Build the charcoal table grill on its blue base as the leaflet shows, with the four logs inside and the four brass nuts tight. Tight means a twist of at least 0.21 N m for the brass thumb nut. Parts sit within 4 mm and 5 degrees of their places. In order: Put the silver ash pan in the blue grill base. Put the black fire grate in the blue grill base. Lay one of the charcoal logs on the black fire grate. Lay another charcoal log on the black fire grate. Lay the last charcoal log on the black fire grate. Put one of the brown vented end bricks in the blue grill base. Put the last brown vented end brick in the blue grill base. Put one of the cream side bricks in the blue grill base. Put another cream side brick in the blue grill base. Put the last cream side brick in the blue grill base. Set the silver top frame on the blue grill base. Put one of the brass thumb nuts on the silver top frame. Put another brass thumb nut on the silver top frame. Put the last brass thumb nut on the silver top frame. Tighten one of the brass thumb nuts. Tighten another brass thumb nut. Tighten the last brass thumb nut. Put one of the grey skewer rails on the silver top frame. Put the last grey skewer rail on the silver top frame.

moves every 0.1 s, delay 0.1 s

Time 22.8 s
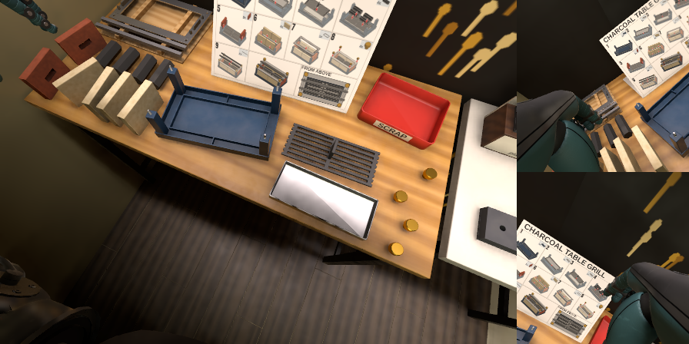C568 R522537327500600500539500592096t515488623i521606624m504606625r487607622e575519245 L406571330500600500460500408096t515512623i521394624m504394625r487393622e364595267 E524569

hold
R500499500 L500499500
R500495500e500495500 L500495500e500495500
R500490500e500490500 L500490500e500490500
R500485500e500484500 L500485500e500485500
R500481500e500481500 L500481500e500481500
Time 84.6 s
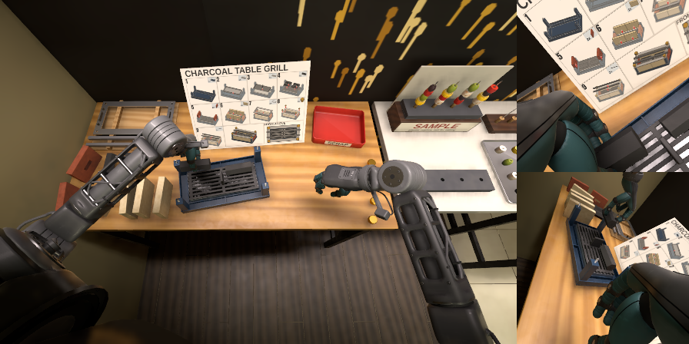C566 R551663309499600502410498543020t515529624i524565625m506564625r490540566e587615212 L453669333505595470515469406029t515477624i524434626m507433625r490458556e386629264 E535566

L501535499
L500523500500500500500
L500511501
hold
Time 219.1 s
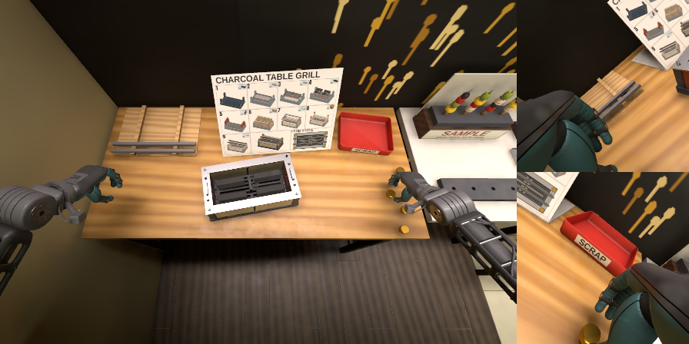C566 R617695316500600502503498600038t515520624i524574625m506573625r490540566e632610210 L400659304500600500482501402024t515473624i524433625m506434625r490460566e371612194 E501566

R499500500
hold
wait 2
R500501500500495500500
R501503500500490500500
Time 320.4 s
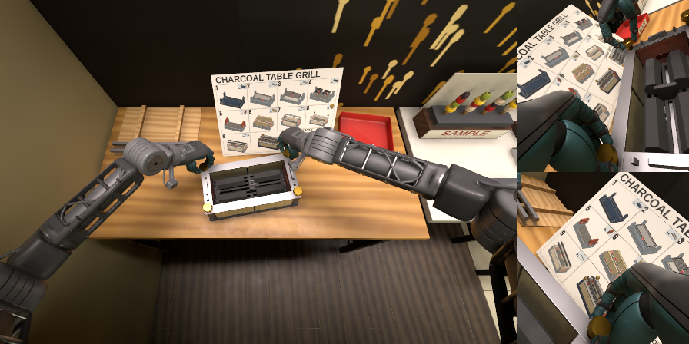C566 R524675343499600502457498590018t512530624i524563625m505563625r489543556e603595268 L458675330502600502425503434019t516471624i524437625m507436625r490457556e386619242 E501566

R500500501500515500500 L500500500500508500500
R500500501500514500500 L500500501500508500500
R500500501500514500500t511533486 L500500501500508500500
R500500501500515500500e492503503 L500500500500508499500
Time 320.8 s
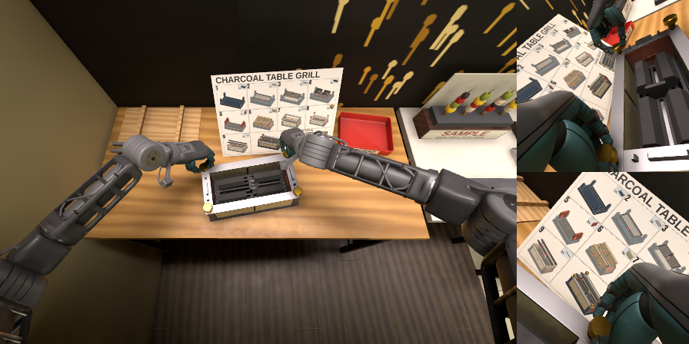C566 R524675343499600502476497597018t511530624i523563625m505563625r489543556e601599268 L458675330502600502417503444019t516471624i524437625m507436625r490457556e387619243 E501566

R500500501500515499500 L500500500500508500500
R500500501500515499500t513533486 L501500500500508500500
R501500501500515500500 L501500501500508500500
R501500501500515500500 L500500500500508500500
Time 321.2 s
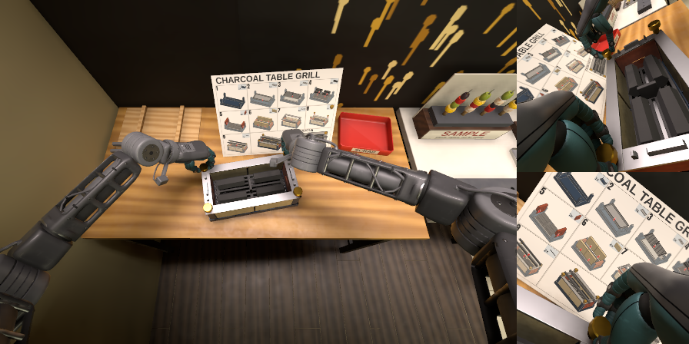C566 R524674343500600502498498600018t510530624i524562625m505564625r489543556e597599267 L458674331503600501411503455019t516471624i524437625m507436626r490457556e386617246 E501566

R501500501500515499500t515533486m500484492 L500500500500508500500
R500500501500515500500 L500500501500507500500
R501500501500513500500 L501500500500506500500
R501500501499510500500t517534485i497485494 L501500500500505500500
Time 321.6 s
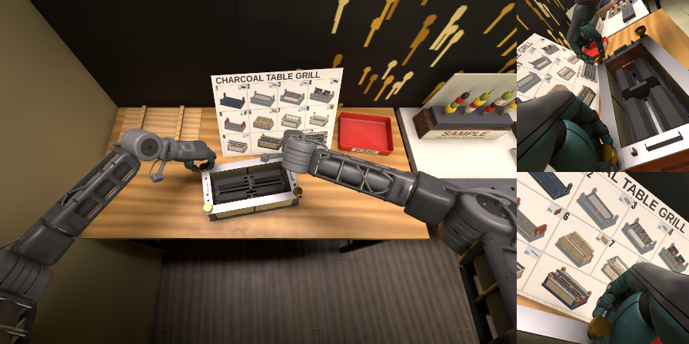C566 R524674343500600503518497598018t509530624i524562625m506564625r489543556e593602268 L458674331503600501406503465019t516471624i524437625m507436626r490457556e387617248 E501566

R501500501499506499500
Rt519534485m499483492
hold
R501500500500501500500
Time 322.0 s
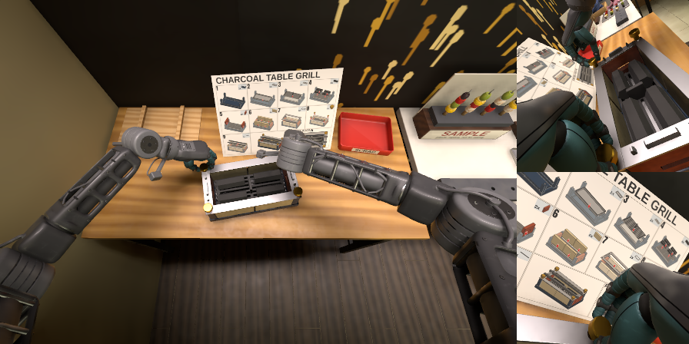C566 R524674343501600502524498597018t509530624i524562625m506563625r489543556e592602269 L458674331503600501405503468019t516471624i524437625m507436625r490457556e388617249 E501566

R500500500500502500500 L500500500500502500500
R500500500500504500500 L500500500500507500500
R500500500500505500500t519534485 L500500501500512500500
R500500500500507500500 L501500501500514500500
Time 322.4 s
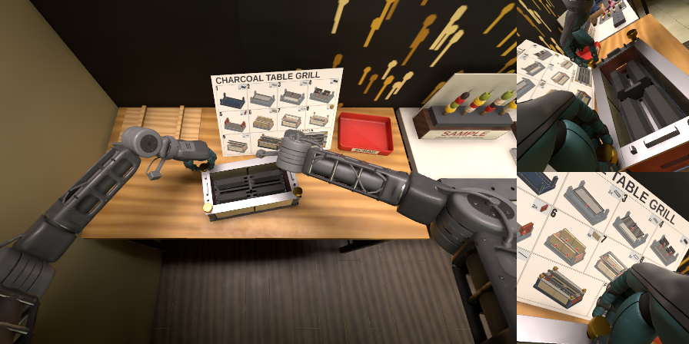C566 R524674343501600502527498596018t510530624i524562625m506563625r489543556e591603269 L458674331503600501403503474019t516471624i524437625m507436626r490457556e389617250 E501566

R500500501500508500500 L501500500500515500500
R500500501500508500500e494499504 L500500500500516499500t500467486
R500500500500507500500t520534484 L500500500500516500500e508496513
R500500500500507500500 L501500500500516500500
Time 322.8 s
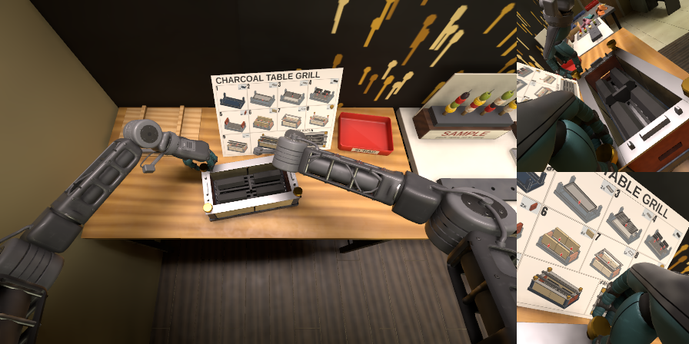C566 R524674343501600502535498593018t510530624i524562625m506563625r489543556e589603270 L458674331503600501400503496019t516471624i524437625m507436625r490457556e392616255 E501566

R500500501500508500500 L501500501499516500500
R499500501500508500500i496483493m499485493 L500500500499515500500
R499500501500507500500 L500500500500515500500
R499500501500507500500 L501500500500513500500
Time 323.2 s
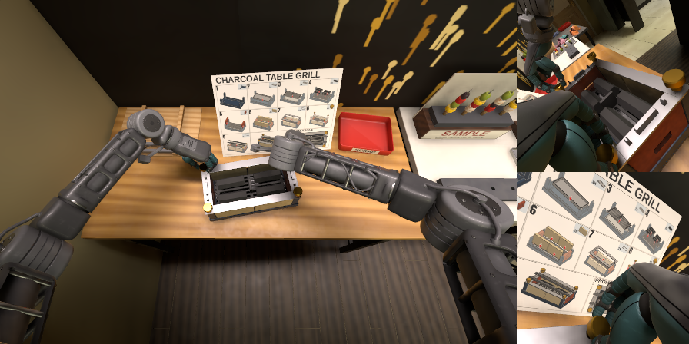C566 R524675343502600502542498591017t511530624i524562625m505562624r489543556e588604272 L458675330503600500401503517019t516471624i524437625m507436626r490457556e398615258 E501566

R500500501500506500500m501487494 L501500500500510500500
L500500500500506500500
hold
hold
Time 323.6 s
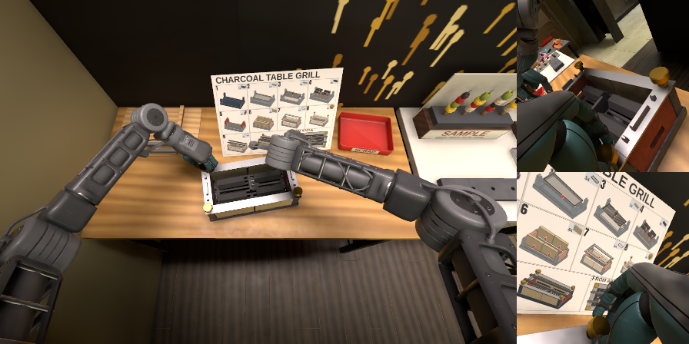C566 R524675343502600502547498588017t511530624i524563625m505562624r489543556e587605272 L458675330503600499404503529019t516471624i524437625m507436625r490457556e400615260 E501566

R499500501500504500500 L501500500500505500500
R499500501500507500500 L501500500500510500500
R499500501500509500500 L500500500500514500500
R499500501501510500500 L500500500500516500500
